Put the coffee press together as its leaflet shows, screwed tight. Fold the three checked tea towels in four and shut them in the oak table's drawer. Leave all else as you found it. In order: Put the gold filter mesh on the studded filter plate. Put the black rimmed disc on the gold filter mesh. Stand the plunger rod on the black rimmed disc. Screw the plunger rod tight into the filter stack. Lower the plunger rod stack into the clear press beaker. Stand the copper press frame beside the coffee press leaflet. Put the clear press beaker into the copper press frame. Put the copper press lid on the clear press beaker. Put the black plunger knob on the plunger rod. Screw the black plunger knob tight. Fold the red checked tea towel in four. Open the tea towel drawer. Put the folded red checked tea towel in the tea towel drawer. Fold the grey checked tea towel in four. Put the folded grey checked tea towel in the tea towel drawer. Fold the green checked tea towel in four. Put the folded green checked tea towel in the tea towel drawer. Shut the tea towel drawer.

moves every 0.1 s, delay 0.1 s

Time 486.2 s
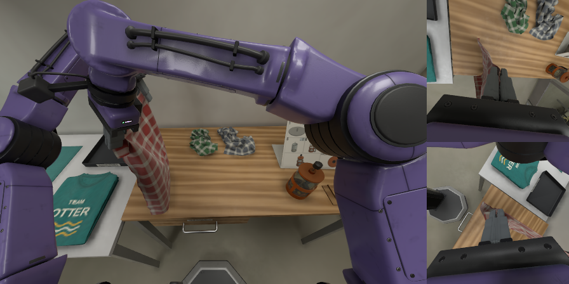C545 R442563308457590499434469569003e544527284 L441569370522597503597478503006e409550295 E500545

R523518499500500494500e515498503 L523513501503499503500
R526513500500500494500e515497501 L525510501503499503500
R528511500500500493500e516496500 L527509501503500503500
R530509500500500493500e517496499 L530508501503500503500
R532508501500500493500e518496499 L532507501503500504500
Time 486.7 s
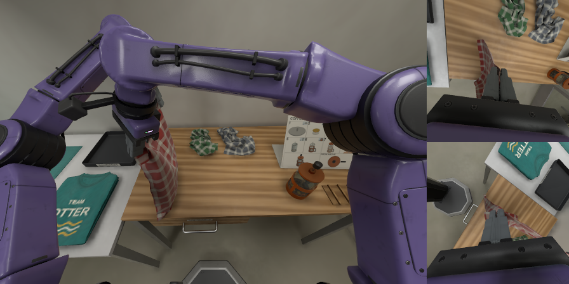C545 R452570308464593499432475569003e551527285 L451574370518598507598482503006e409552296 E500545

R532508501500500493500e518496498 L532507501503499504500
R532508501500500493500e518496498 L531508501504499503500
R531508500500500493500e517497498 L530509501504499503500
R530509500500500493500 L529510501504500502500
R529510500500500493500 L529510501503500502500
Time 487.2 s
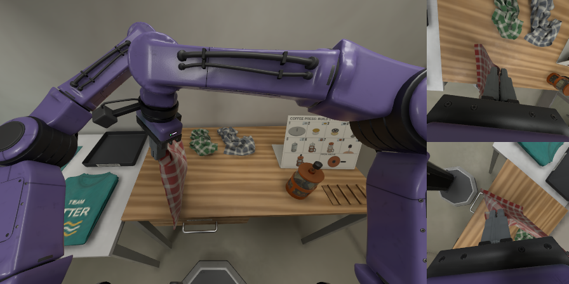C545 R464573309472596500430480569003e559525284 L463577371513598512599486503006e413552298 E500545

R529510501500500493500 L529510501503500502500
R529509501500500493500 L528510501503500503500
R527508500499500494500e514499499 L526509501
R523507500500500495500e512500500 L522508501502500502500
R517506500500500496500 L517507501502499501500
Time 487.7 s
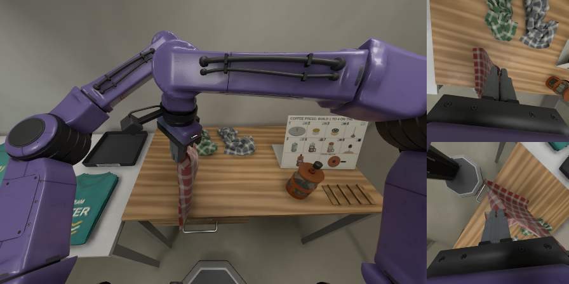C545 R478577309482598500428487569003e566524283 L476581371509598516599490503006e420552300 E500545

R511505501500500497500 L511505501
R506503500 L505503500
hold
hold
L500501500
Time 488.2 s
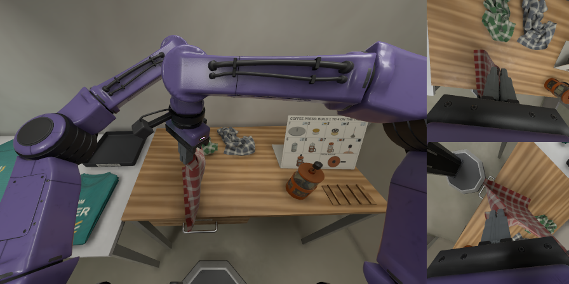C545 R482578309486599500428490569003e569524283 L480582371509598518599491504006e423552301 E500545

hold
hold
hold
hold
hold
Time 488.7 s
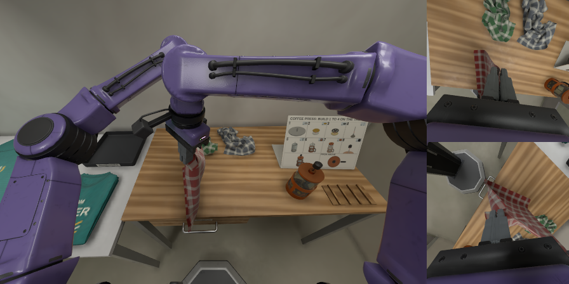C545 R482578309486599500428490569003e569524283 L480582371509598518599491504006e423552301 E500545

R503503500500500499500 L504500500501500501500
R507506500 L508500501502500500500
R512510500500500498500 L513500501503500500500
R516512500499500498500 L516500501503500499500
R518514500499499497500 L518500501503500499500
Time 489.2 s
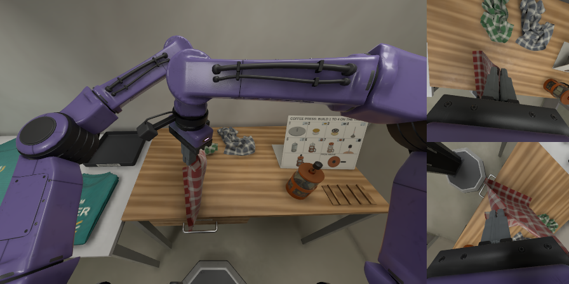C545 R484580309487599500428490569003e571524283 L483582372509598520600491503006e424552301 E500545

R518514501e512505502 L518499501503500499500
R517514501500500497500e512505502 L518499502504500499500
R517514501 L517499502504500499500
R515512500500500497500 L515499502504500499500
R512510500 L512500501
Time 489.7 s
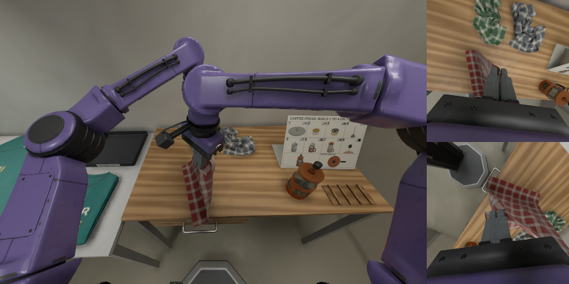C545 R491586310490600500428493569003e576526283 L490582372510596524599489503006e427552301 E500545

R507506499 L508500500
hold
hold
hold
hold
